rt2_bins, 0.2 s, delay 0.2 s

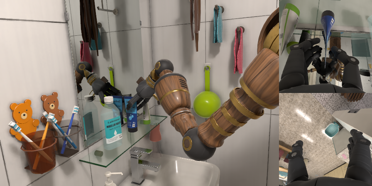R 425 -601 288, 0 0 -100, 0 100 0, 126, tips 0 -75 145, 23 74 147, 0 74 147, -23 74 147. L 669 457 121, 52 48 -71, -68 73 0, 31, tips 0 25 145, 23 -23 146, 0 -24 146, -23 -23 147. Camera -293 684 390, 94 -26 -21, -28 -96 -7

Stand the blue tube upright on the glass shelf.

0 128 128 128 128 128 128 0 128 128 128 128 128 128 128 128 128 128 128 128 128 128 128 128 128 128 218 128 126 128 128 130 128 128 130 128 128 130 128
